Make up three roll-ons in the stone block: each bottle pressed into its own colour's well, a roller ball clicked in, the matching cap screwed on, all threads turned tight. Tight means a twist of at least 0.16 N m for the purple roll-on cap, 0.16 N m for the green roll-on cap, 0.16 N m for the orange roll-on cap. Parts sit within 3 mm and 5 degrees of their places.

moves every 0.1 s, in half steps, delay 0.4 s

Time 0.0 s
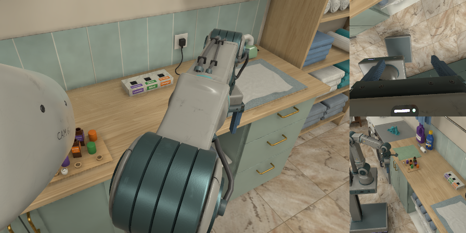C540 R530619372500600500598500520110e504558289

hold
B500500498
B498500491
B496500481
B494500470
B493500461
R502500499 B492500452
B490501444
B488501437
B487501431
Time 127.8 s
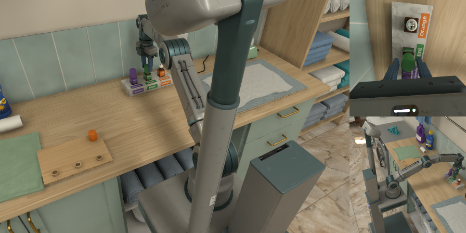C540 R476672542500600500579500439041e509609461

R500502500500380500500
R500502500500380500500
R500500500500380500500
R502498499500380500500
R500500500500380500500
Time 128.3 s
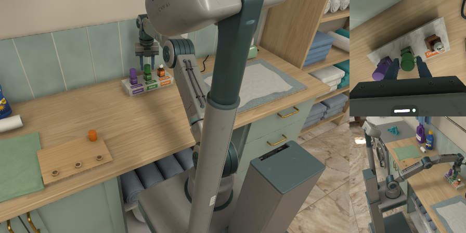C540 R475672542500600499593500538041e512609463

R500498500500380500500e516506509
R500500500500380500500
R501500502500380500500
R502500499500378500500
R500500500500378500500
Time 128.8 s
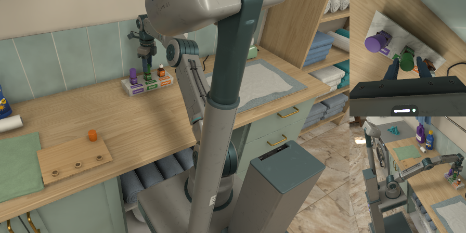C540 R475672542500600499514501599041e515610464

R500500500500380500500
R500500500500380500500
R500500500500380500500
R500500500500404500500
R500500500500450500500
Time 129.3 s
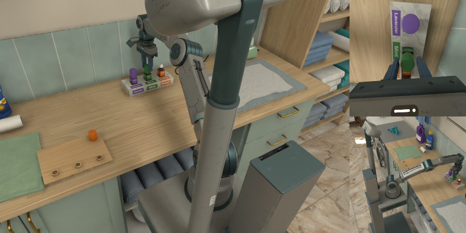C540 R476672542500600499421500562041e518611466

hold
R500500500500498500500
R500500500500500500460
hold
hold
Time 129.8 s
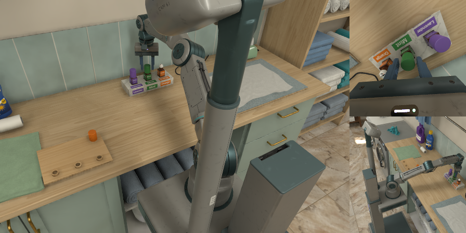C540 R475672542500600500400500492041e520612467

hold
R502500499500526500500
R502500499500570500500
R502500499500604500500
R500500500500618500500
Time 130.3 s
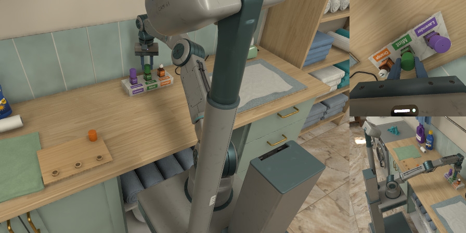C540 R475672542500600500400500492030e520612467

R500500500500620500500
R500500500500620500500
R500500500500620500500e494496496
R498500501502622499500
R498500501502622499500
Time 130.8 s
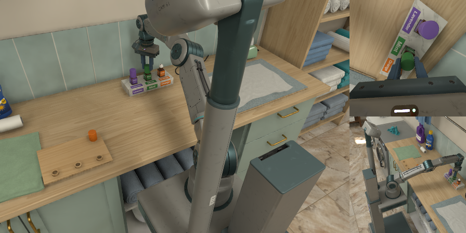C540 R476672542500600499419501559030e517611465

R498500501502620499500
R499500503502620499500
R499500503502620499500
R499500503502620499500
R499500503502620499500
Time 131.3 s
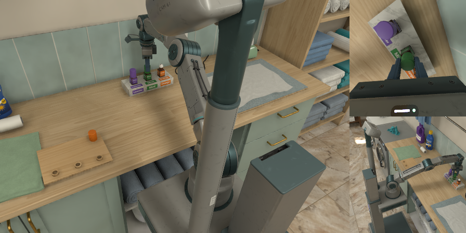C540 R476672542500600499511501599030e515610464

R499500504501622497500
R499500504501622497500
R499500504502620499500
R499500504502620499500
R499500504501620497500
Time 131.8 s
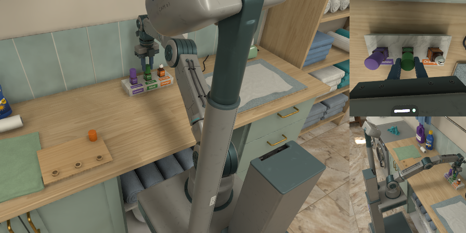C540 R476672542500600499591501541030e512609462

R501500504501622497500
R501500504501622497500
R501500504501620497500e492502496
R501500504501620497500
R501500502500620500500
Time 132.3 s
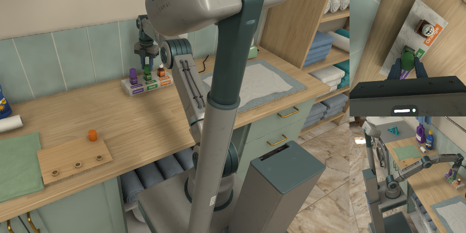C540 R475672542500600499582500442030e508609461

R503500501502620499500
R503498501499620498500
R503498501499622498500
R502498499499622498500
R502498499502596499500
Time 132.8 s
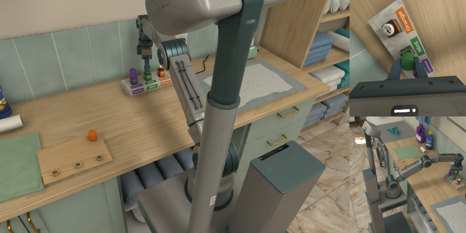C540 R475673542500600499501499400030e506609460

R502498499502550499500
hold
R502498499499502498500
hold
hold
